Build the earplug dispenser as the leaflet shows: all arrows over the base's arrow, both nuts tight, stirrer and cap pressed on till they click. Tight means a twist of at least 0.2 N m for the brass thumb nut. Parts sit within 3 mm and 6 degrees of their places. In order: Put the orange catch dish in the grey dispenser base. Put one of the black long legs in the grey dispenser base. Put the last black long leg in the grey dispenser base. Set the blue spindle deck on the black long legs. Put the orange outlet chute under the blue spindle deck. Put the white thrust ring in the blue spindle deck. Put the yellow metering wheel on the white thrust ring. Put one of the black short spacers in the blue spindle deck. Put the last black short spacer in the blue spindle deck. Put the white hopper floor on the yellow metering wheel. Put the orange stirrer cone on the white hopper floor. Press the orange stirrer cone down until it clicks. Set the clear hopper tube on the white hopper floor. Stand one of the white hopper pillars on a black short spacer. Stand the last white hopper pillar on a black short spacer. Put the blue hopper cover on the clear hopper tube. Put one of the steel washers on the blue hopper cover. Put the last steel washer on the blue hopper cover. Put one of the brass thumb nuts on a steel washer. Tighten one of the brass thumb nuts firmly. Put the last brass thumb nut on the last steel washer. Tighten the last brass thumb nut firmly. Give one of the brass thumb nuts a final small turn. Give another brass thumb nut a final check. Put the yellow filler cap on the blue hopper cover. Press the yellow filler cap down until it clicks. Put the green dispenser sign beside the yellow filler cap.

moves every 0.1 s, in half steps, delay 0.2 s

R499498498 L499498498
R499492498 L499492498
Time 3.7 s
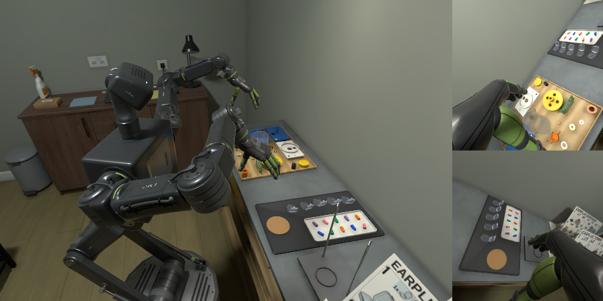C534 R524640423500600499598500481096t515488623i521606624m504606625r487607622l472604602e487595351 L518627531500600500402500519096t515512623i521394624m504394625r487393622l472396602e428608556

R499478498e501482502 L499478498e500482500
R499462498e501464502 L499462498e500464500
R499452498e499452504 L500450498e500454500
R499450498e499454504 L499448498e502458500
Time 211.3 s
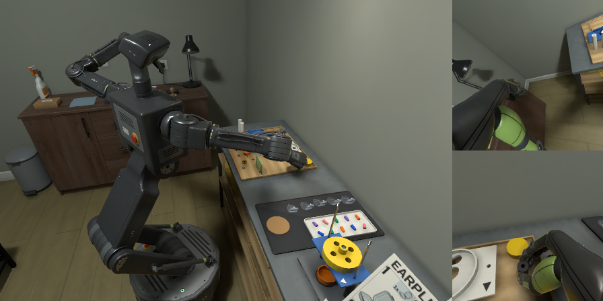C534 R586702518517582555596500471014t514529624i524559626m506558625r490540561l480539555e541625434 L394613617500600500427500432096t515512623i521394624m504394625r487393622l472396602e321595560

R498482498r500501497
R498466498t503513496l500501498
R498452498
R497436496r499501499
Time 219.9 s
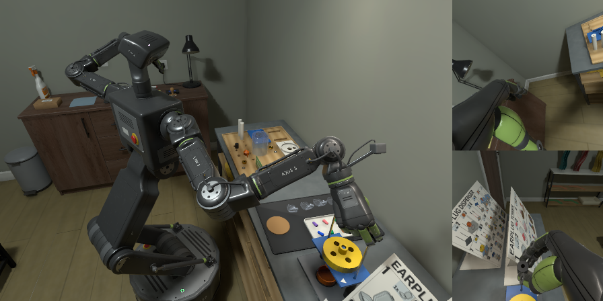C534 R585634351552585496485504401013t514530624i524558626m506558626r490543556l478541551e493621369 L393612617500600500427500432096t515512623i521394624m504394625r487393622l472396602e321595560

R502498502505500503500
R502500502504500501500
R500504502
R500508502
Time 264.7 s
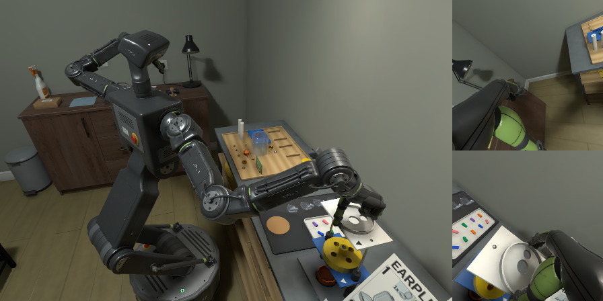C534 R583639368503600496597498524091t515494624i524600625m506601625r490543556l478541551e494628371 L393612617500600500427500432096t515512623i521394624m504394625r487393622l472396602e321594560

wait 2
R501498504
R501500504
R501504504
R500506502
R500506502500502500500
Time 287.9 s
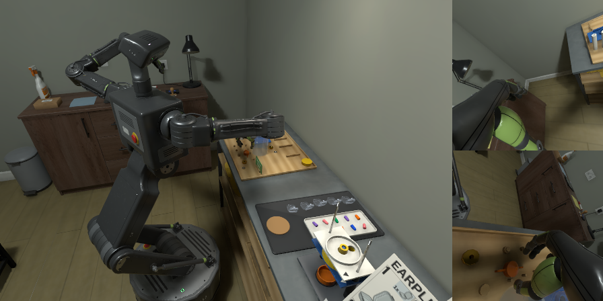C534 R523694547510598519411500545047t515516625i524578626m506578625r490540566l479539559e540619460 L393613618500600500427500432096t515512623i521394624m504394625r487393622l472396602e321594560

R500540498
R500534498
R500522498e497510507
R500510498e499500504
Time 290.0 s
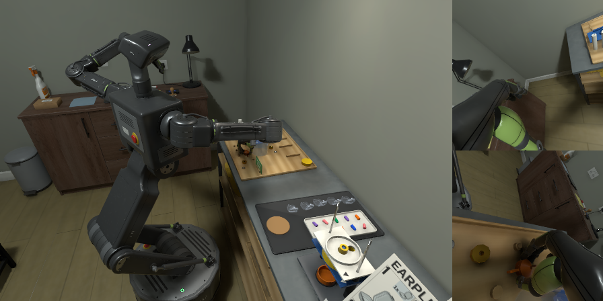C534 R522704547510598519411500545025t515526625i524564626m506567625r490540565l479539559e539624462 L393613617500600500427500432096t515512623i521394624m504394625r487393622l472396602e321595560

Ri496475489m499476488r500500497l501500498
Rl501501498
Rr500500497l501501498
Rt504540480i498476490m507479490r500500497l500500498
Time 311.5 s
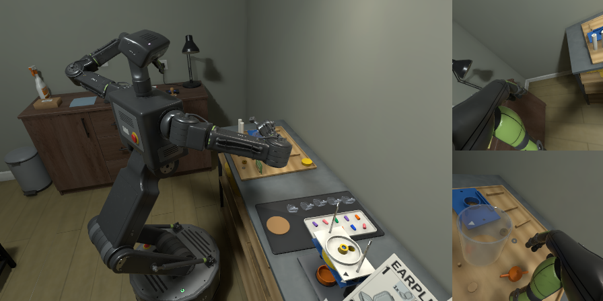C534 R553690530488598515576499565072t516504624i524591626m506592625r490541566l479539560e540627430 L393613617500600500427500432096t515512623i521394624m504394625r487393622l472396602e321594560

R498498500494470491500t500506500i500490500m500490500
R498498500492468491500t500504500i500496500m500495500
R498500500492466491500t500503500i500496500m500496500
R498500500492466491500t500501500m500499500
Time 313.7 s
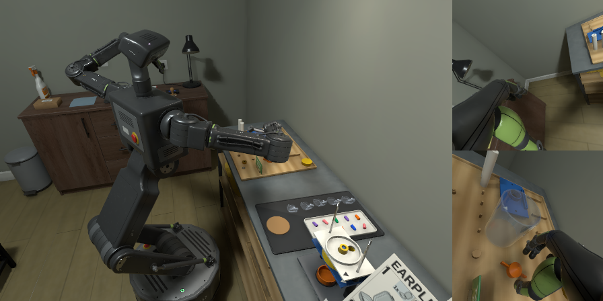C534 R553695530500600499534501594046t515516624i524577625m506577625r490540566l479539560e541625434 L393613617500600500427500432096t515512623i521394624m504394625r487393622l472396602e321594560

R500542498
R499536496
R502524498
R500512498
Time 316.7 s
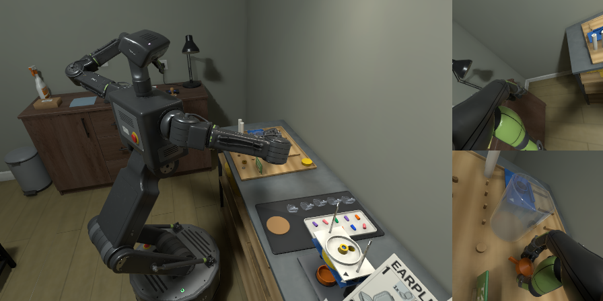C534 R553703530499600499533501594025t515526624i524566625m506566625r491540558l479541552e540628435 L393613617500600500427500432096t515512623i521394624m504394625r487393622l472396602e321594560

hold
Rr500501499
hold
R500492500
R500482500t502515496r500502499
R500468498
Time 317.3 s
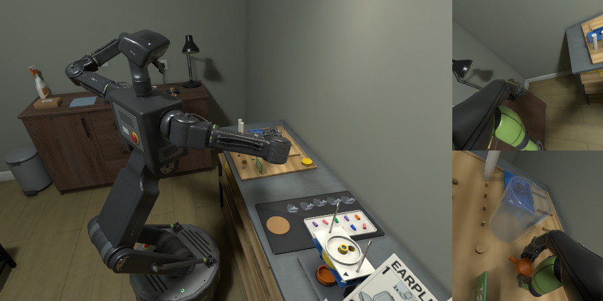C534 R552702530499600499533501594025t515526624i524566625m506566625r490542556l478541551e540627435 L393613617500600500427500432096t515512623i521394624m504394625r487393622l472396602e321594560

R500454498
R499436494
R502422487500502500500e503464483
R503414475500504500500e500460469
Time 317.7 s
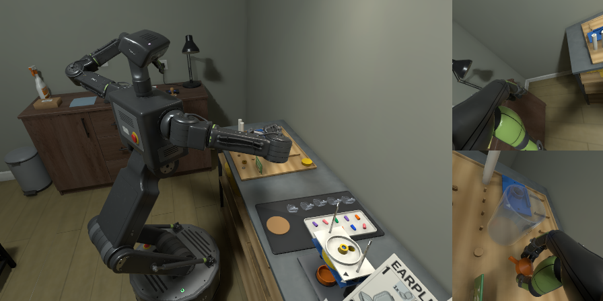C534 R552694530499600500533501594025t516526624i524566625m506566625r490543556l478541551e541624433 L394613617500600500427500432096t515512623i521394624m504394625r487393622l472396602e321594560

R508412456500508500500e495462452
R510420433500512500500e488468435
R515436416500514502500e481472420
R517452403500516502500
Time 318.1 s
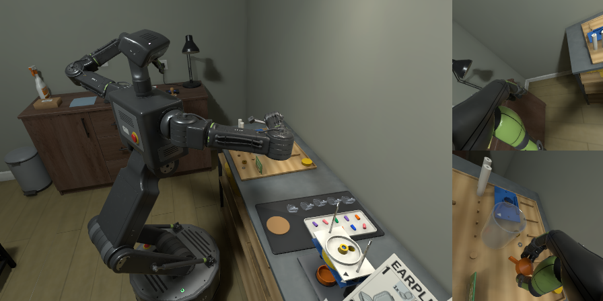C534 R554674521500600500538500592025t516526624i524566625m506566625r490543556l478541551e540616422 L394613618500600500427500432096t515512623i521394624m504394625r487393622l472396602e320593560

R517464397498518502500
R520464399500518502500
R520470399500516502500
R520470399500518500500
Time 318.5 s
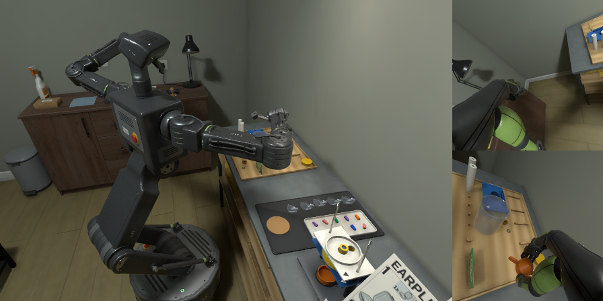C534 R558665500499600500550500587025t516526624i524566625m506566625r490543556l478541551e532613403 L393612617500600500427500432096t515512623i521394624m504394625r487393622l472396602e321594560

R520468399498518500500
R520468399498518502500
R520468399500516502500
R520468399500516500500
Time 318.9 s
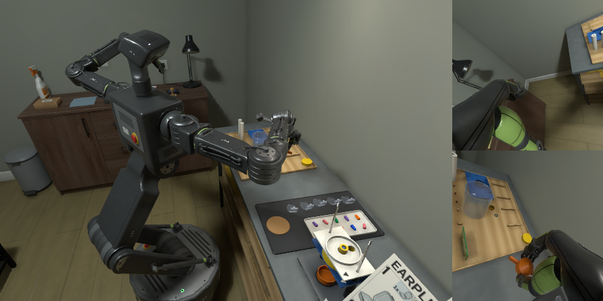C534 R562659478499600501561500579025t516526624i524566625m506566625r490543556l478541551e520612387 L393612617500600500427500432096t515512623i521394624m504394625r487393622l472396602e321594560

R520468399500518500500
R520468399500518502500e443506458
R520468399498518502500e445512467
R520468401498518502500e452512470
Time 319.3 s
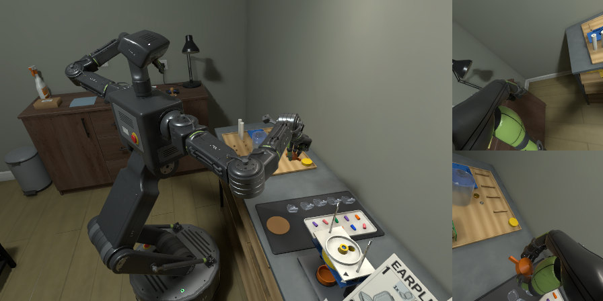C534 R565653458499600501570500572025t516526624i524566625m506566625r490543556l478541551e506612376 L393612617500600500427500432096t515512623i521394624m504394625r487393622l472396602e321595560

R520468401500518502500e455508476
R520470399500518502500e457506477
R520468401498518500500e462506483
R522470398498518500500e473506489
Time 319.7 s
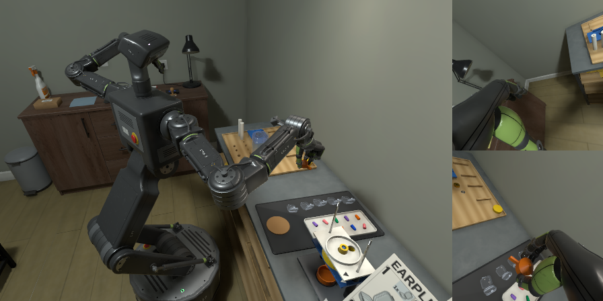C534 R570645434497600502580500561025t516526624i524566625m506566625r490543556l478541551e496614370 L393612617500600500427500432096t515512623i521394624m504394625r487393622l472396602e321594560

R522468400500518500500e476506490
R520470401498518502500
R520466401498518500500t500515496i499492498m500494498
R522468400500518500500
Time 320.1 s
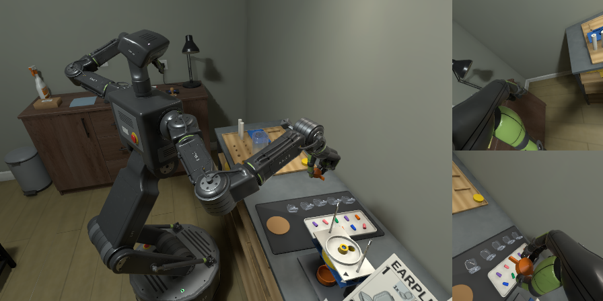C534 R573639414498600503586501551025t516526624i524566625m506566625r490543556l478541551e491615368 L393612617500600500427500432096t515512623i521394624m504394625r487393622l472396602e321594560

R520468401500518500500
R520470401498518502500
R520474399498518502500
R521494405498516500500
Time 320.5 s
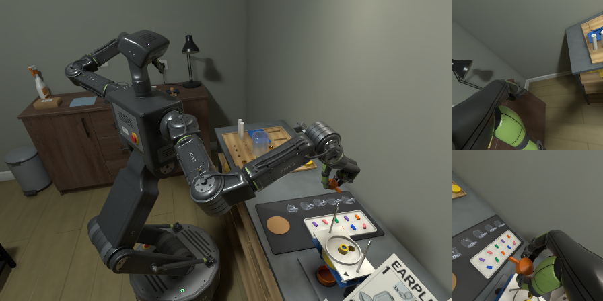C534 R578632392497600503592501538025t515526624i524566625m507566625r490543556l478541551e490614368 L393612617500600500427500432096t515512623i521394624m504394625r487393622l472396602e321594560

R520524413498516500500e505506503
R516558434498512500500
R509584462500506500500
R503596485
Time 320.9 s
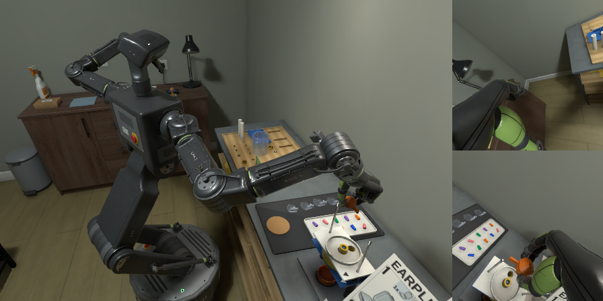C534 R582636370497600503596502526025t515526624i524566625m507566625r490543556l478541551e492614368 L393612617500600500427500432096t515512623i521394624m504394625r487393622l472396602e321594560

R502594498498502498500t502514496m499493498
R501580504
R501566506
R501548504
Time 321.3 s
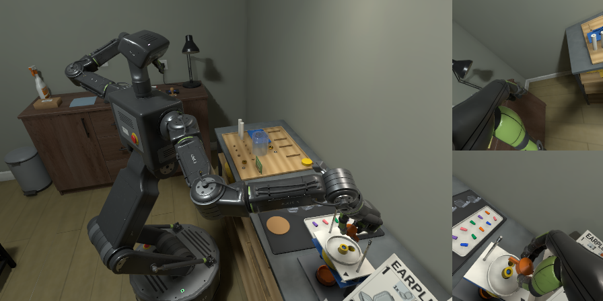C534 R582654368497600503597502525025t515526624i524566625m506566625r490543556l478541551e488619367 L393612617500600500427500432096t515512623i521394624m504394625r487393622l472396602e321594560

R501534504
R501520504
hold
hold
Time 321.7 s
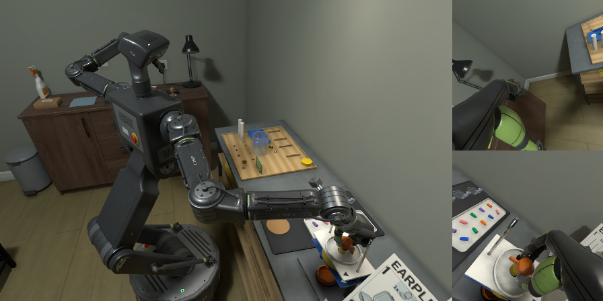C534 R582665368497600503597502525025t515526624i524566625m506566625r490543556l478541551e487621367 L393612617500600500427500432096t515512623i521394624m504394625r487393622l472396602e321594560

R500498502
hold
R500500502
R500502502500500498500
R500506502
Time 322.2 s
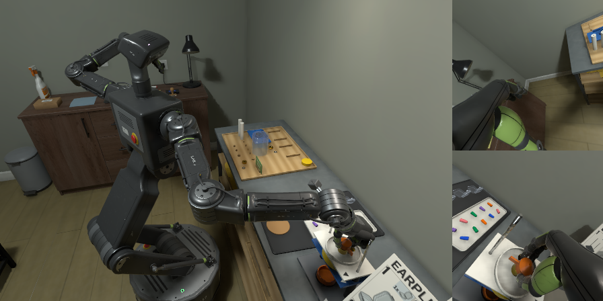C534 R582665368497600503597502525025t515526624i524566625m506566625r490543556l478541551e487621367 L393612617500600500427500432096t515512623i521394624m504394625r487393622l472396602e321594560

R500506502500498498500
R500504502
R500502502
hold
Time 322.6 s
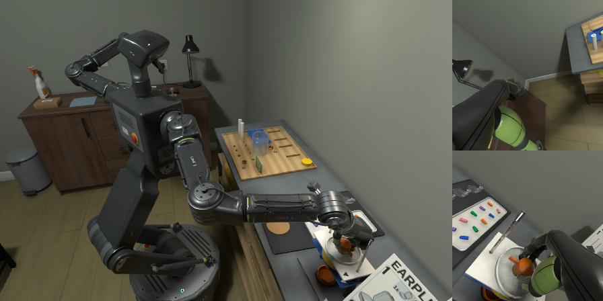C534 R582667368499600503597501526025t515526624i524566625m506566625r490543556l478541551e486621367 L393612617500600500427500432096t515512623i521394624m504394625r487393622l472396602e321594560

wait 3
R501498504
R501498506
hold
hold
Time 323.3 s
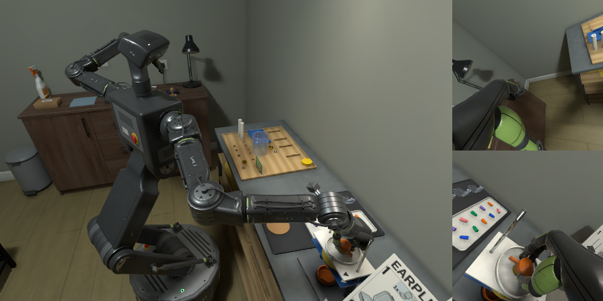C534 R582667368499600503597501526025t515526624i524566625m506566625r490543556l478541551e486621367 L393612617500600500427500432096t515512623i521394624m504394625r487393622l472396602e321594560

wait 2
R501500504
R501502504500498498500
R500504502
R500506500
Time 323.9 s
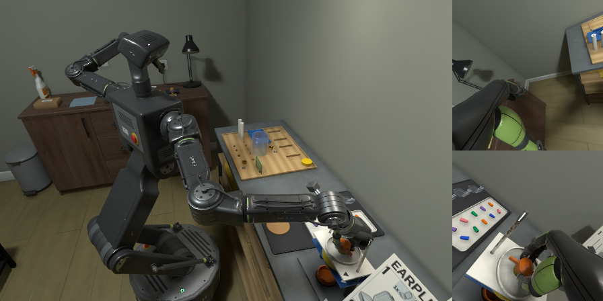C534 R583667369499600503596500527025t515526624i524566625m506566625r490543556l478541551e486622367 L393612617500600500427500432096t515512623i521394624m504394625r487393622l472396602e321594560

R500506502
R500508502
R500510500
R502498502
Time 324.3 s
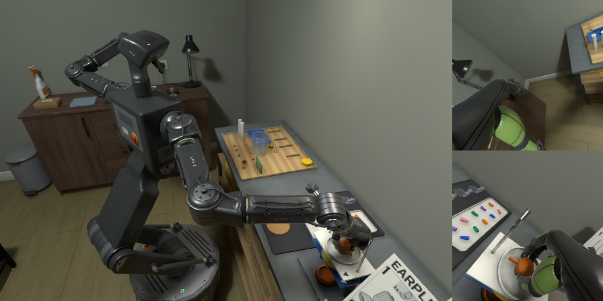C534 R583668369500600503596500527025t515526624i524566625m506566625r490543556l478541551e486622367 L393612617500600500427500432096t515512623i521394624m504394625r487393622l472396602e321594560

R502496500
hold
R500500502
hold
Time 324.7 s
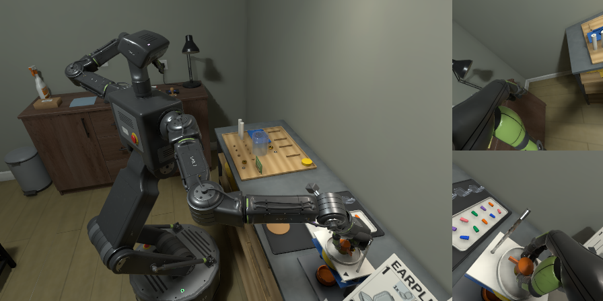C534 R583668369499600503596500527025t516526624i524566625m506566625r490543556l478541551e486622367 L393612617500600500427500432096t515512623i521394624m504394625r487393622l472396602e321594560

hold
Rt501514497i498491497
R500498500
R500500498
R500502500
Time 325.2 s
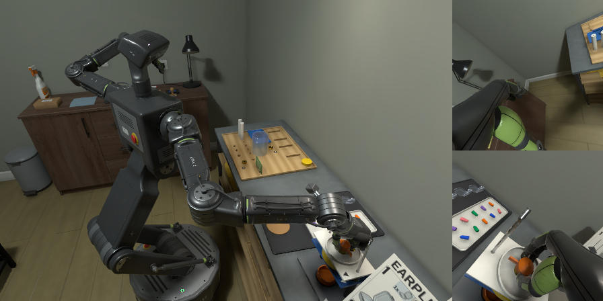C534 R583668369499600503596500527025t516526624i523566625m506565625r490543556l478541551e486622367 L393612617500600500427500432096t515512623i521394624m504394625r487393622l472396602e321594560

R500502502
R500502502
R500502502
hold
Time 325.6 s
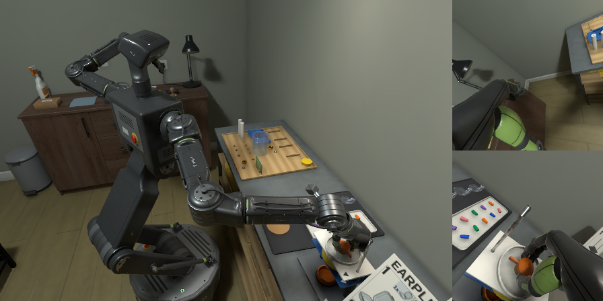C534 R582669368499600503596500527025t516526624i523566625m506565625r490543556l478541551e486622367 L393612617500600500427500432096t515512623i521394624m504394625r487393622l472396602e321594560

hold
hold
R500500502500496500500
R500500502500492500500
R501498504500492500500
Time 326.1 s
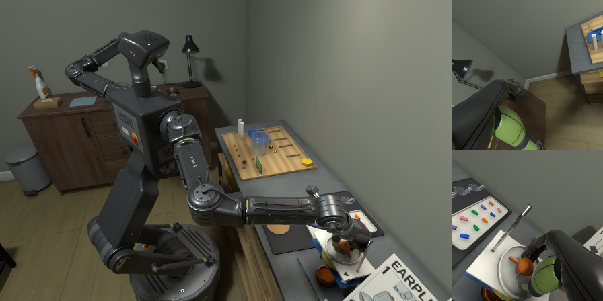C534 R582669368500600503596500527025t516526624i523566625m506565625r490543556l478541551e486622367 L393612617500600500427500432096t515512623i521394624m504394625r487393622l472396602e321594560

hold
hold
Rt500511498i499494499m500496499
Rt500504500i500498500m500499500
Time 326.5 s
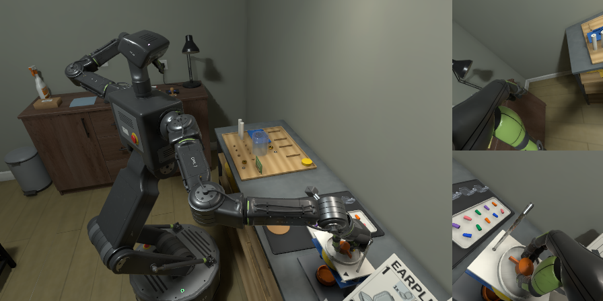C534 R582669369499600503595500531025t516526624i523566625m506565625r490543556l478541551e486623367 L393612617500600500427500432096t515512623i521394624m504394625r487393622l472396602e321594560

Rt500499500i500501500m500501500
Rt500497500i500503500m500503500
Rt500496499i500504499m500504499
Ri500503500
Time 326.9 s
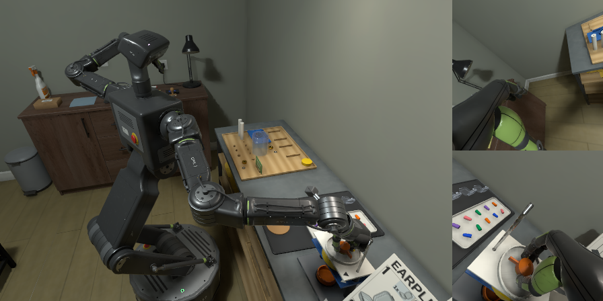C534 R582669369499600503595500531029t515524625i524567625m506567626r490543556l478541551e486623367 L393612617500600500427500432096t515512623i521394624m504394625r487393622l472396602e321594560

Rt500499500m500503500r500499501l500499501
Ri500501500r500499502l501497503
Ri500501500r500498506l500498505
Rr500499504
